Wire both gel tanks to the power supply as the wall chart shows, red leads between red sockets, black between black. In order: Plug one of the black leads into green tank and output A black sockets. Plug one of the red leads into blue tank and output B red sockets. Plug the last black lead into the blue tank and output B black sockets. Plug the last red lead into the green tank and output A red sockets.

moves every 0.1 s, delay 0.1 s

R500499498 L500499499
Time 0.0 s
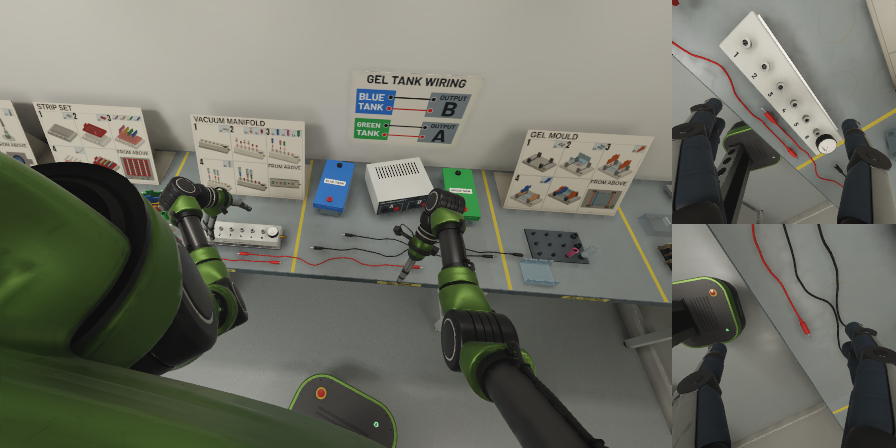C557 R557713352497599510550493586126t500425646i512574647m488574647e561639276 L412713386500600507574495567126t500575645i512426647m488426647e441654294 E526557

hold
hold
L501499498
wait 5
R502499499t500501500i500499500m500499500 Lt500499500i500501500m500501500
R506501497502502501500t500509500i500491500m500491500 L504499497500502501500t500491500i500509500m500509500
R512502495504504503500t500512500i500488500m500488500 L509499495500504501500t500488500i500512500m500512500
R523504490507508505500t500511500i500489500m500489500 L517498492500509503500t500489500i500511500m500511500
R534504485510512507500t500510499i500490499m500490499 L524498489500512504500t500489500i500511500m500511500
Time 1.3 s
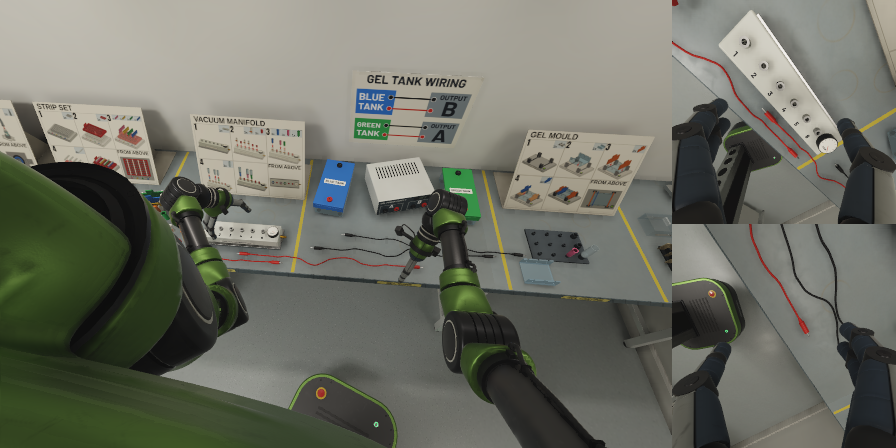C557 R559714351496599513552491585111t500435646i512563647m488563647e563641273 L414714385500600507576495565112t500565646i512436647m488436647e442654293 E526557

R543504480513515508500t500511500i500489500m500489500 L529498487499515505500t500489500i500511500m500511500
R549502476514517508500t500511500i500489500m500489500 L532498485499516505500t500489500i500511500m500511500
R553499471515518508500t500512500i500488500m500488500 L533498485499517505500t500489500i500511500m500511500
R556496467514518507500t500511500i500489500m500489500 L533499484500518504500t500489497i500511496m500511496
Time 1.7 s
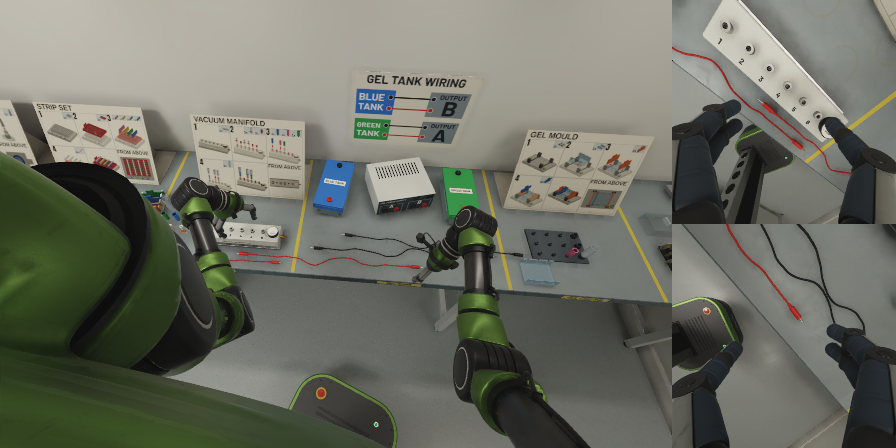C557 R573715346490596527567486573086t500448646i512551647m488551647e568650258 L422713382495600507586500552087t500553646i512449647m488449647e446656289 E526557

R557493463514518507500t500511500i500489500m500489500 L532499485500518504500t500489493i500511492m500511492
R557490461514517506500t500511500i500488500m500488500 L532499484500518504500t500488487i500513486m500513486
R557489459513517504500t500512500i500488500m500488500 L532498485500518504500t500488486i500512487m500512487
R556488457512516503500t500512500i500488500m500488500 L532498484500518504500t500489490i500511491m500511491
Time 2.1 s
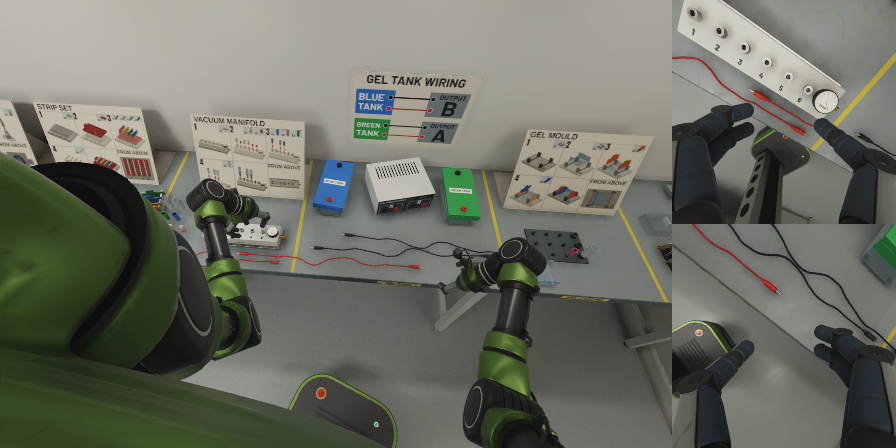C557 R591712335490589544581482556059t500461646i512537647m488537647e570655242 L433713377492599508594505533056t500538637i512465636m488465636e450657285 E526557

R556487456511516502500t500512500i500488500m500488500 L532497484500518504500t500489495i500510496m500510496
R554486455510516501500t500503500i500499500m500499500 L532498484500518504500t500490498i500511499m500511499
R553485455510516500500t500511497i500491498m500491498 L531498485500517504500t500495500i500505500m500505500
R552484454509516499500t500504500i500496500m500496500 L531498484500517503500t500495500i500505500m500505500
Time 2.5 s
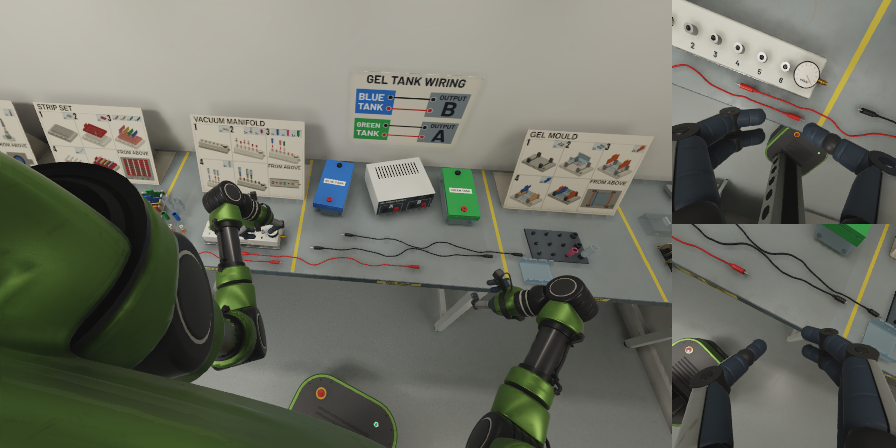C557 R610708322497583556590478538039t500472646i512528647m488528647e569658232 L443712373489599510599510513030t500525629i512477630m488477630e453658280 E526557

R552483454509515498500t500505500i500495500m500495500 L530498484501518503500t500498499i500501499m500501499
R551483454508515497500t500505499i500496499m500496499 L530498484501518503500t500490495i500507497m500507497
R549483455508515496500t500520492i500485495m500485495 L529498484501517503500t500497499i500502500m500502500
R545484458507514496500t500505499i500496499m500496499 L527497486501516503500t500492496i500506498m500506498
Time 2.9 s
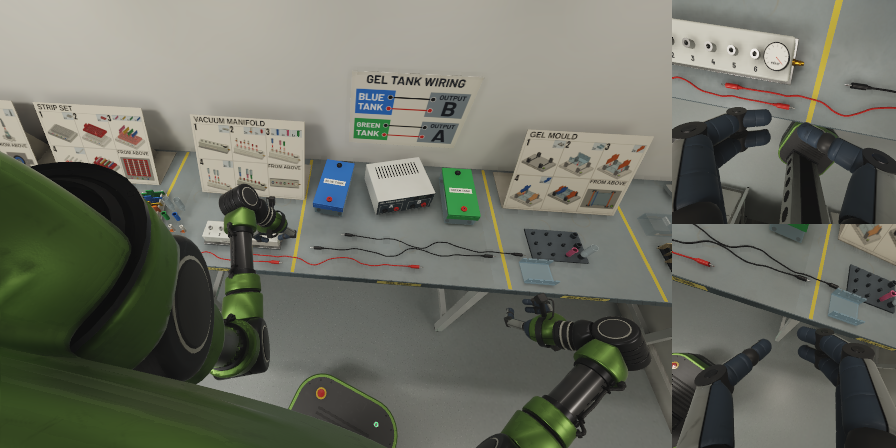C557 R627703307509577564594473519024t500480644i512521646m488521646e567659226 L453712368487598514599514494019t500518627i512482629m488482629e455659276 E526557

R537486466505512496500t500494502i500503501m500503501 L522498488501513502500t500500502i500500501m500500501
R527490475504509497500i500507503m500507503 L516498491501510501500t500503503i500498502m500498502
R515494485 Li500497502m500497502
hold
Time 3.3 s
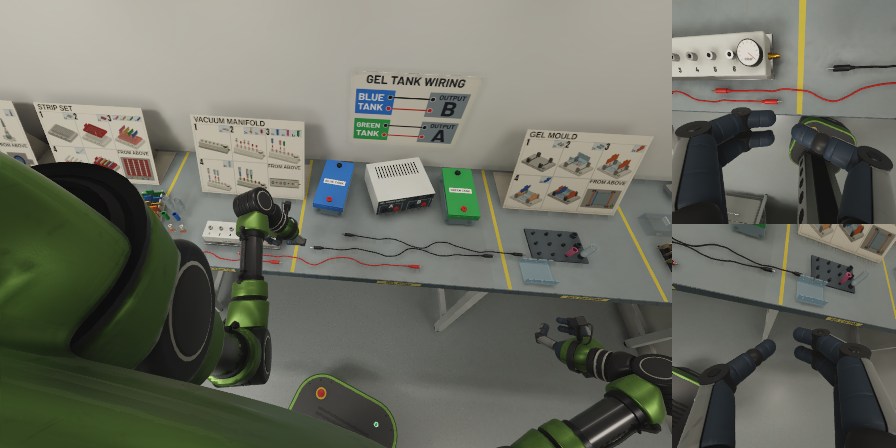C557 R639698297520572567595469505024t500479645i512520646m488520646e567659224 L460711365487598517597516480019t500518629i512482630m488482630e456659273 E526557

hold
hold
hold
hold
R499499499
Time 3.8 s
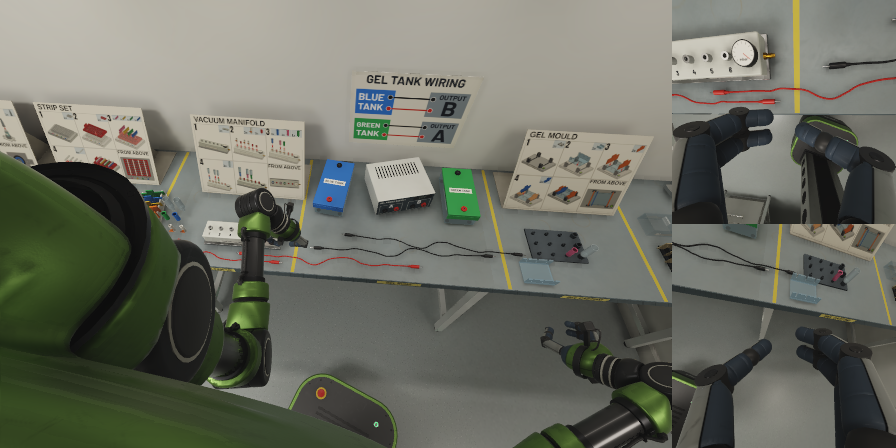C557 R640698296521572567595469504026t500478645i512521647m488521647e567659224 L461711365487598517596516479021t500520630i512481631m488481631e456659273 E526557

L499499498
hold
R499499499
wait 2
B502500501
B508500505
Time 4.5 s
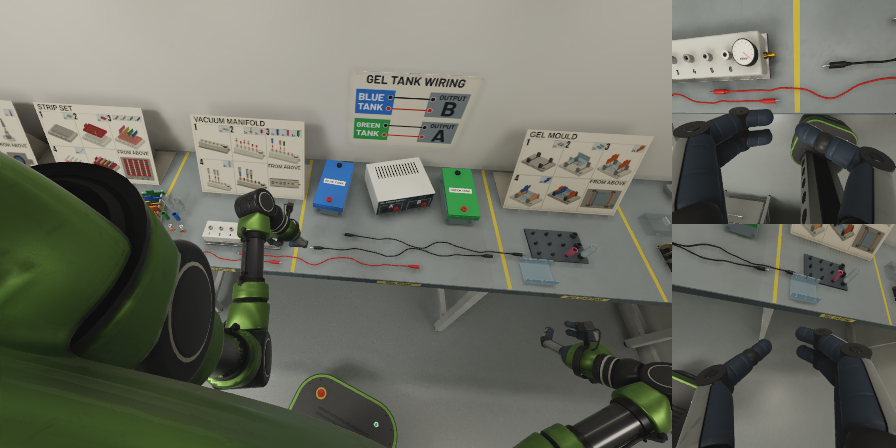C557 R640698296521572567595469504026t500478645i512521647m488521647e567659224 L461711364487598517596516479021t500520630i512481631m488481631e456659273 E526557

B517501511
R500500501 B526501518
B535502523
B543502528
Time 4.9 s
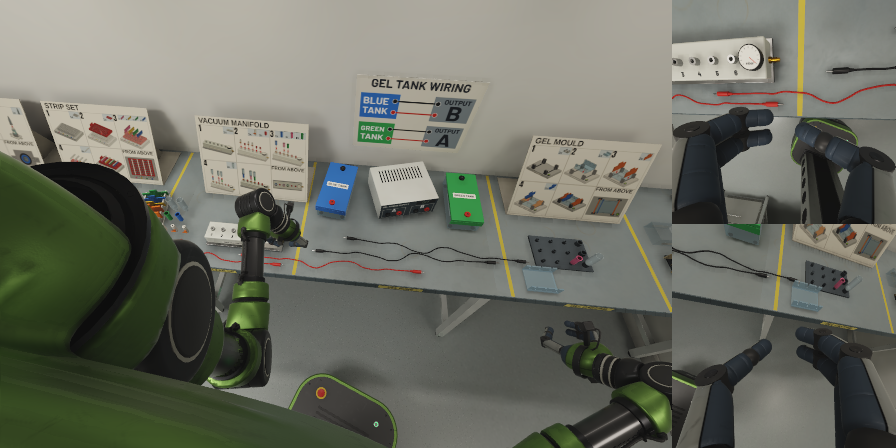C557 R640697297521571567595468504026t500478645i512521647m488521647e568659228 L461711365487598517596516479021t500520630i512481631m488481631e457659276 E526557

B549503532
B553503535
B556504538
B559504539
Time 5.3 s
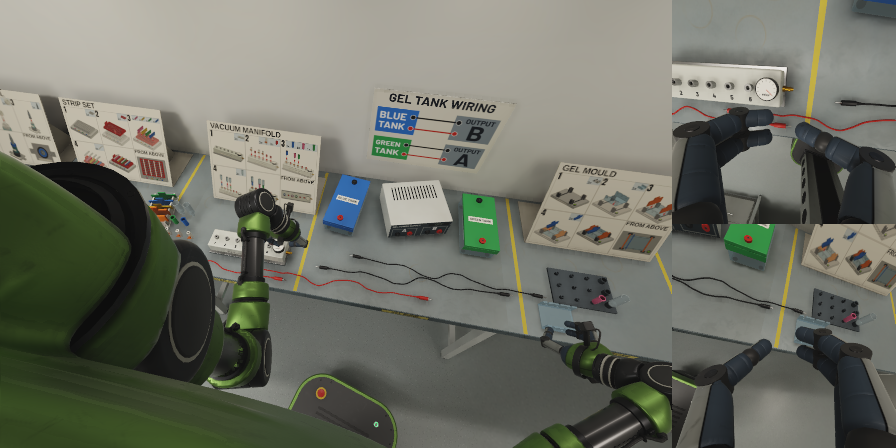C557 R640698296521572567595469504026t500478645i512521647m488521647e568659227 L461711364487598517596516479021t500520630i512481631m488481631e456659275 E526557

B560504540
B559504539
B556504538
B552503535
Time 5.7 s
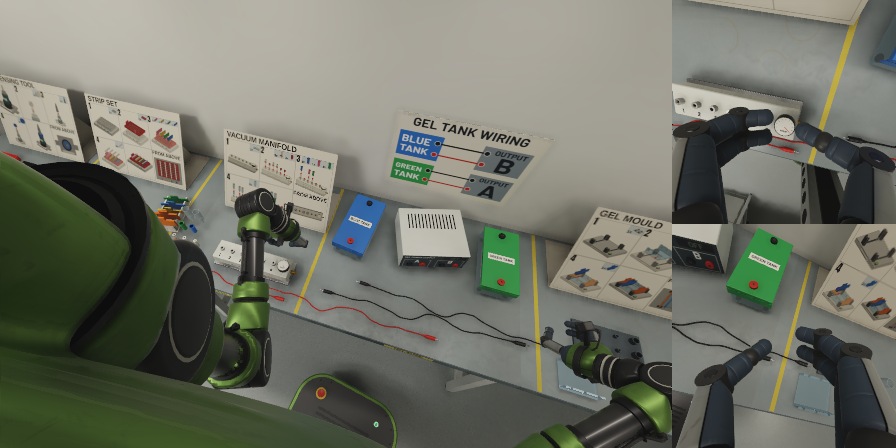C557 R640698296521572567595469504026t500478645i512521647m488521647e567659227 L460711364487598517596516479021t500520630i512481631m488481631e456659274 E526557

B547503531
B541502527
B534502522
B525501517
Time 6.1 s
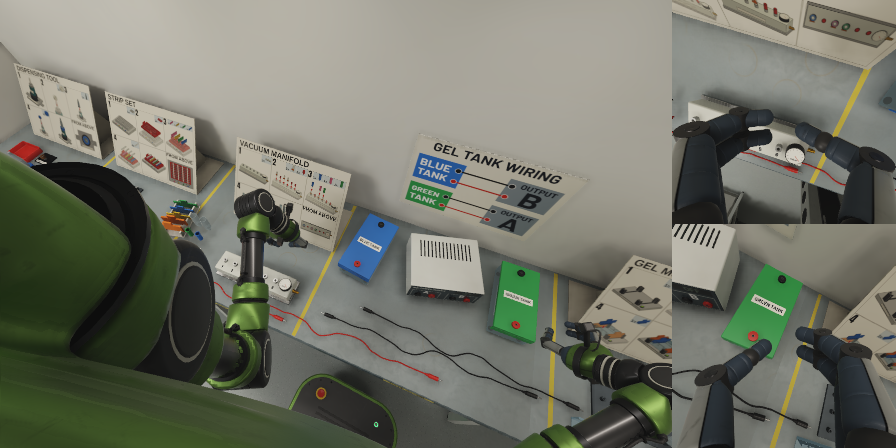C557 R640698295521572567595469504026t500478645i512521647m488521647e567659224 L460711363487598517596516479021t500520630i512481631m488481631e456659272 E526557

B516501511
B507500505
hold
hold
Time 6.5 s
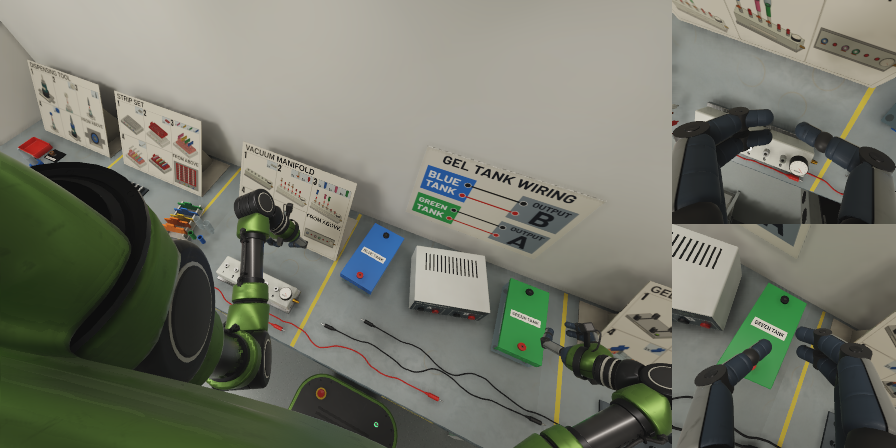C558 R639698294521572566595469504026t500478645i512521647m488521647e566659222 L460711363487598516596516479021t500520630i512481631m488481631e455659271 E526557

hold
hold
hold
hold
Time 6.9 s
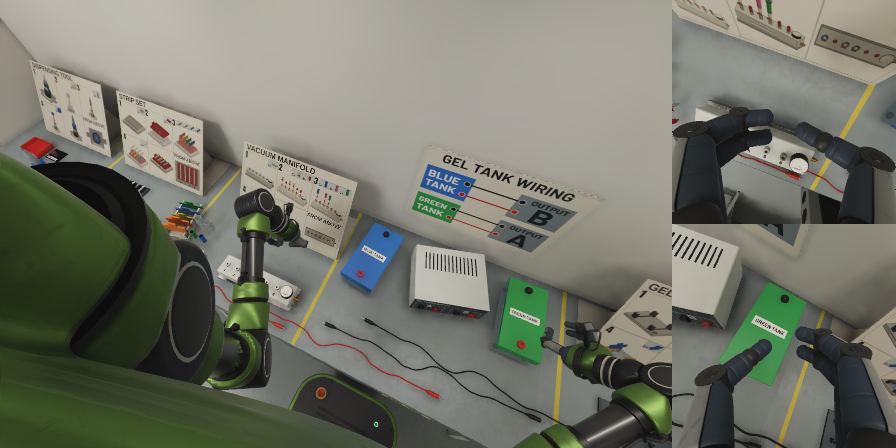C557 R640698296521571567595469504026t500478645i512521647m488521647e567659224 L461711365487598517596516479021t500520630i512481631m488481631e456659274 E526557

hold
L499499498
hold
hold
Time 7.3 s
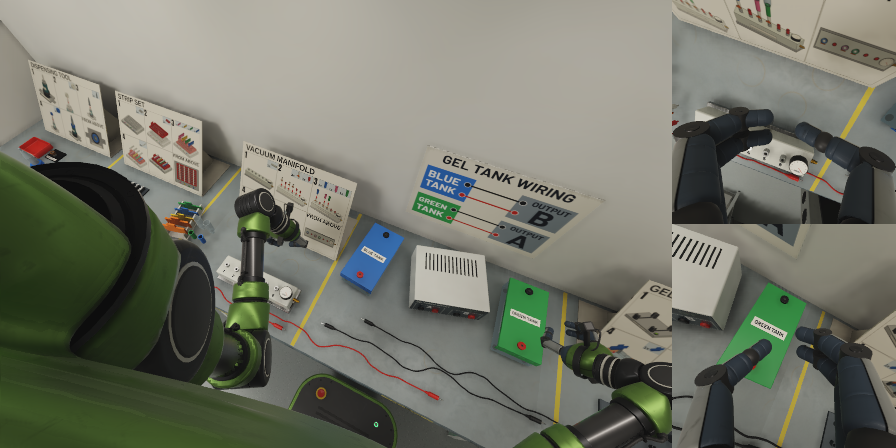C557 R640698295521572567595469504026t500478645i512521647m488521647e566659223 L461711364487598517596516479021t500520630i512481631m488481631e456659272 E526557

hold
hold
E499500
E483500
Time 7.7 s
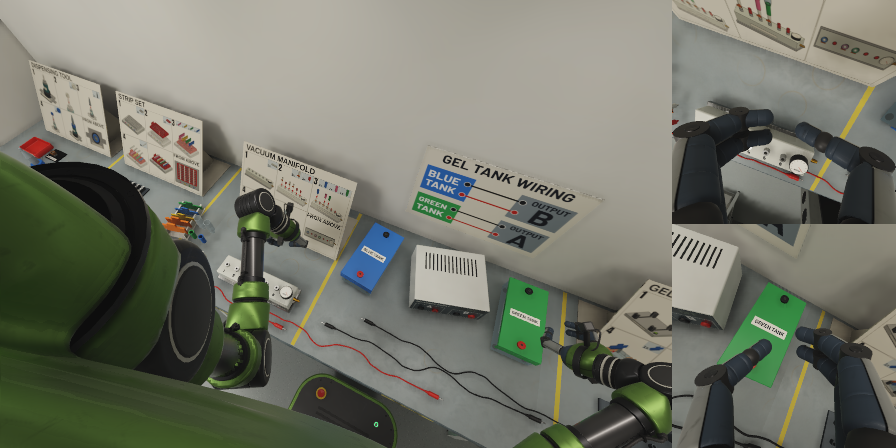C557 R640698296521572567595469504026t500478645i512521647m488521647e567659223 L461711364487598517596516479021t500520630i512481631m488481631e456659273 E526557

E455500
E424500
E407500
E412500
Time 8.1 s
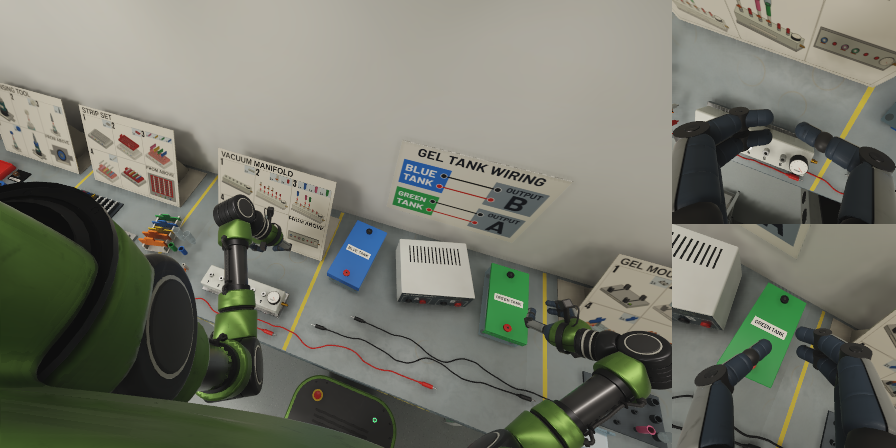C557 R625698321508572569592469522026t500478645i512521647m488521647e567659236 L436711354484598514599516497021t500520630i512481631m488481631e449659263 E515557

E439500
hold
hold
hold
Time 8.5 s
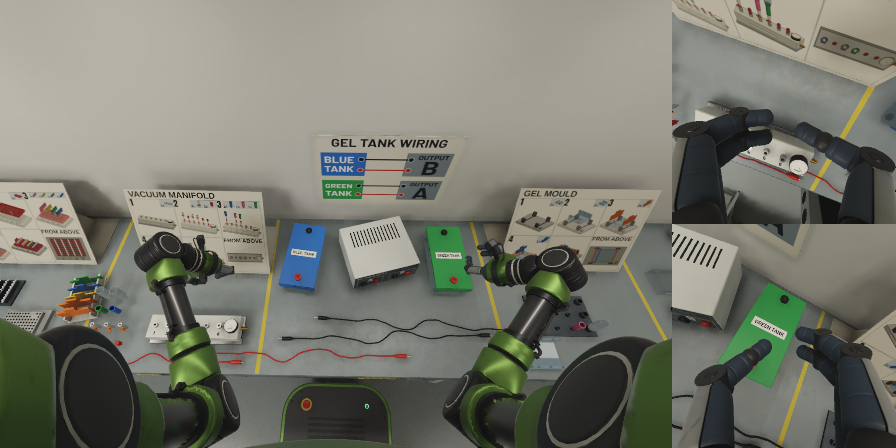C557 R599698350490572569584469545026t500478645i512521647m488521647e564659253 L407711334481598510596516522021t500520630i512481631m488481631e443659249 E500557

hold
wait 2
R503501497500501500500 L505501498500503500500
R507502494 L510502497499506501500
R513505489500503501500 L520504496498511501500
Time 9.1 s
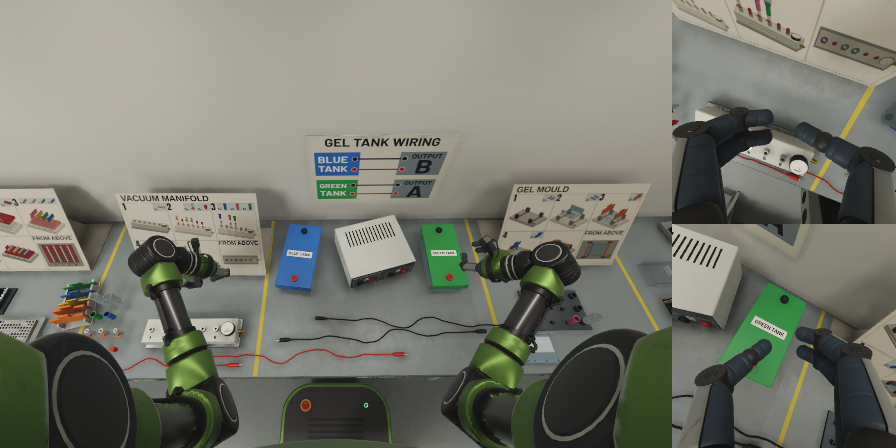C557 R598698350490572569584469545026t500478645i512521647m488521647e564659253 L407711333481598510596516522021t500520630i512481631m488481631e443659248 E500557

R518507485500504502500 L528505495497516502500
R523509482500506503500 L535506494497520502500
R525509481500506502500 L539506493497522503500
R526509480500506502500 L540505492497523503500
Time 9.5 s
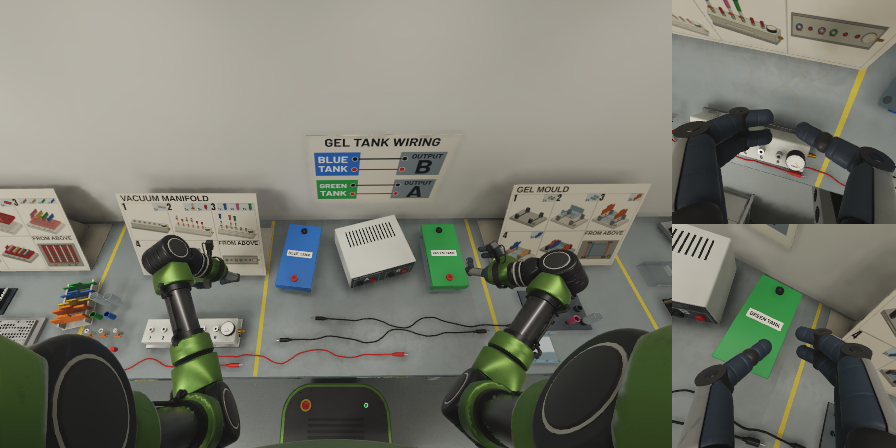C557 R604700346491571570586471541026t500478645i512521647m488521647e564659252 L416713332481598510598519504021t500520630i512481631m488481631e444659246 E500557

R526509480500506502500 L540504493498524504500
R527510480500506502500 L539504493498524504500
R527510480500507502500 L538504492499524504500
R526510479500507502500 L538504492499524503500
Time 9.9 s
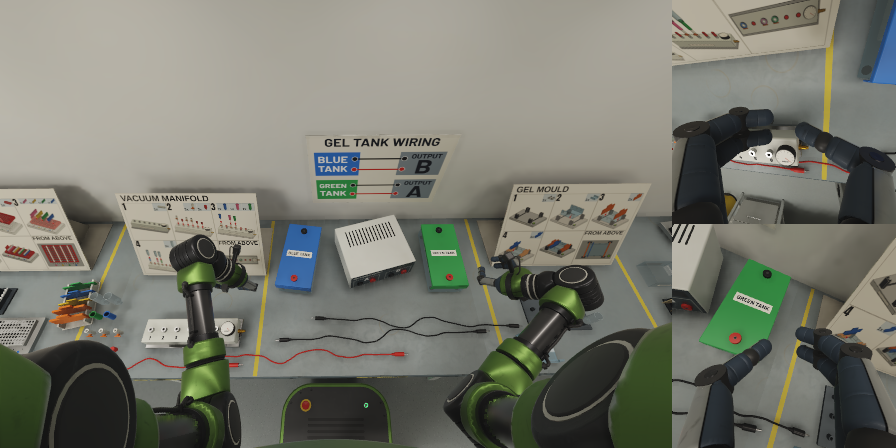C557 R613704340494571570590473535026t500478645i512521647m488521647e565659252 L429715330479597513595523477021t500520630i512481631m488481631e446660243 E500557

R526509479500507502500 L537503492500524503500
R525509479500506501500 L537503491500524503500
R525508479500506501500 L536503490500523503500
R525508479501507501500 L536503490500523503500
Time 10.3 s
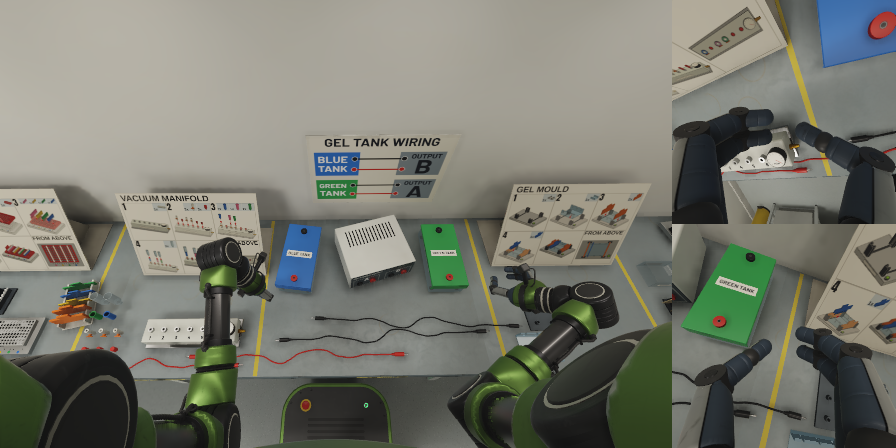C557 R621707333498571571592475528026t500478645i512521647m488521647e567659251 L441716328479596518584527453021t500520630i512481631m488481631e446659239 E500557

R526508479501507501500 L535504490500524503500
R526508479501507501500 L535505489500524503500
R525509478500507501500 L534506489500524502500
R525509478500507501500 L535507489500524502500
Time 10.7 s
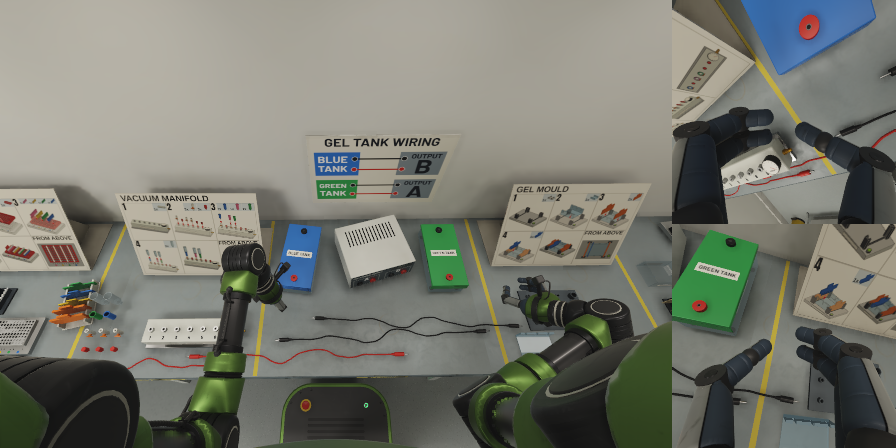C557 R630710327502570571595476521026t500478645i512521647m488521647e570658251 L453717325481595523567530432021t500520630i512481631m488481631e445659237 E500557

R525509478500507501500 L534507489500524502500
R525508478501507500500 L534509489500524502500
R525507478501507500500 L534510489500524501500
R524507477501507500500 L535513489499524501500
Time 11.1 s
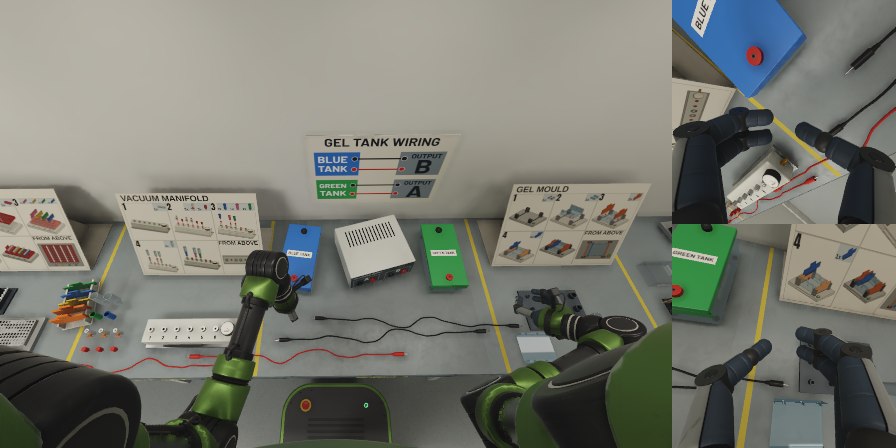C557 R639713320507570571596477513026t500478645i512521647m488521647e573658251 L465720322485595528546532417021t500520630i512481631m488481631e443659237 E500557

R524507477501507500500 L535515489499524501500
R524507477501507500500 L535519489498524500500
R525507478500507499500 L535522489497523499500
R524507478500507499500 L535526490496523499500
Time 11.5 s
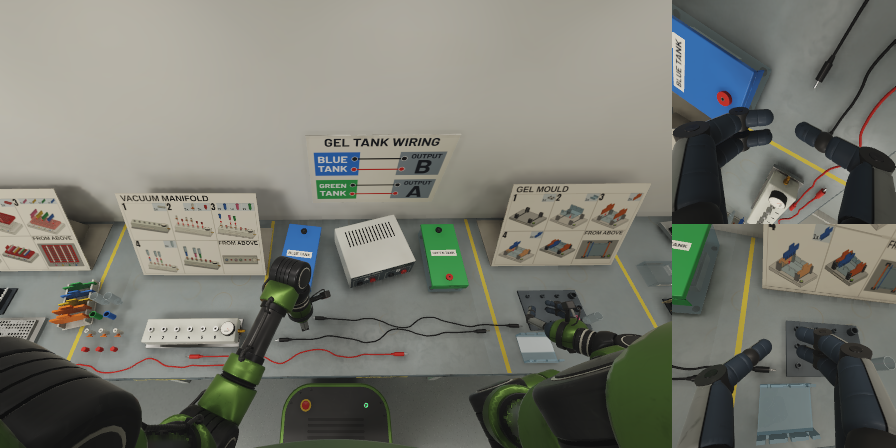C557 R647716313512569572597477505026t500478645i512521647m488521647e576657250 L477725319492595530521531407021t500520630i512481631m488481631e443659240 E500557

R522507480500506499500 L533528491495521499500
R517505483501505499500 L527525493496517499500
R512503487 L520519495497512498500
R506501492500502500500 L511511497498507499500
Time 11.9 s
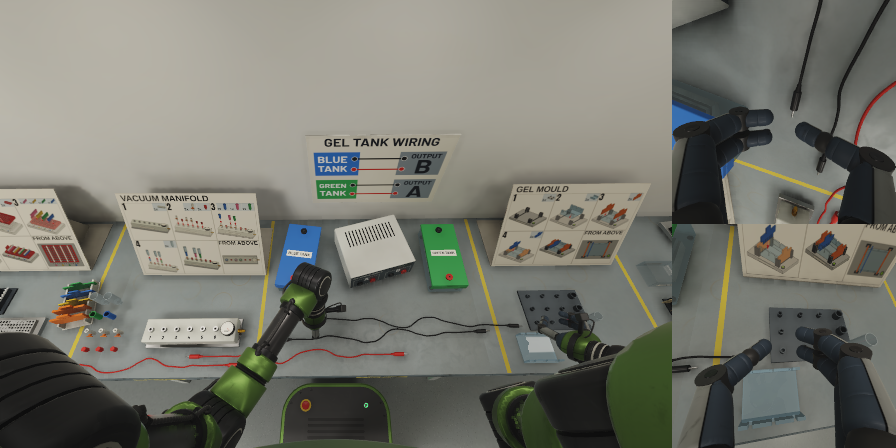C557 R655718307518568571597476499026t500478645i512521647m488521647e579656249 L488735316499597526499526403021t500520630i512481631m488481631e446660245 E500557

hold
R500499498
L499500499
hold
